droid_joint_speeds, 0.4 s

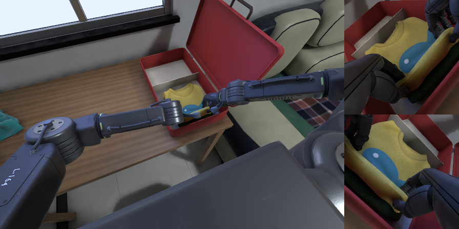R joints 85 80 -123 122 36 -39 65, 401 -314 48, -13 3 -99, 99 10 -12, 5, tips 15 35 103, 17 54 105, 3 52 105, -11 47 102, -23 49 92. L joints 63 -1 -98 91 33 -70 90, 404 -182 49, -16 -15 -98, -95 29 11, 4, tips 14 -35 103, 17 -52 106, 4 -51 105, -11 -48 101, -23 -47 92. Torso joints 717. Base. Head -22 58. Camera 117 -28 612, 49 -20 -85, -37 -93 0

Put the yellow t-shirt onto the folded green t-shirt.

[0.02, -0.02, 0.00, -0.02, 0.08, -0.01, -0.05, 0.93, -0.006, -0.056, 0.021, 0.002, 0.028, 0.011, 0.000, 0.015, 0.007, 0.000, 0.016, 0.000, 0.000, 0.015, 0.000, 0.00, 0.00, 0.02, -0.02, 0.05, 0.02, -0.03, 0.81, -0.007, 0.068, 0.022, 0.002, -0.038, 0.012, -0.001, -0.020, 0.006, -0.001, -0.020, 0.003, 0.000, -0.023, 0.000, 0.000, 0.000, 0.000, 0.000, 0.00, 0.00]
